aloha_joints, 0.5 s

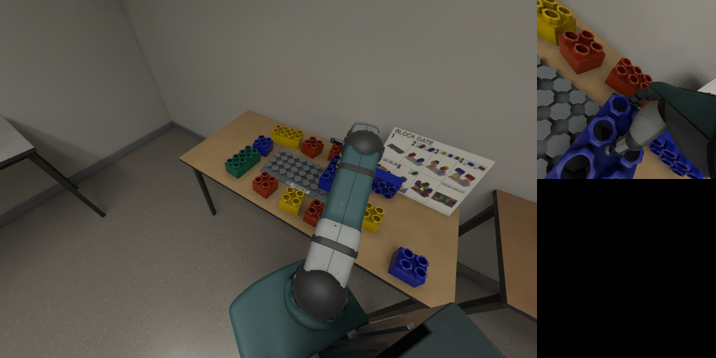R joints 49 59 65 29 10, 537 -512 135, -4 21 -98, 53 -82 -20, 83, tips 15 -1 125, 21 97 126, 4 97 126. Torso joints 627. Base. Camera 12 140 856, 60 -27 -75, -41 -91 0
[0.851, 1.037, 1.138, 0.515, 0.182, 0.86, 0.015, -0.001, 0.125, 0.021, 0.097, 0.126, 0.004, 0.097, 0.126, 0.627, 0.000, 0.000, 0.000]

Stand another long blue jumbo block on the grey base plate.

[0.852, 1.056, 1.128, 0.510, 0.186, 0.71, 0.015, 0.015, 0.126, 0.021, 0.085, 0.127, 0.004, 0.091, 0.125, 0.627, 0.000, 0.000, 0.000]
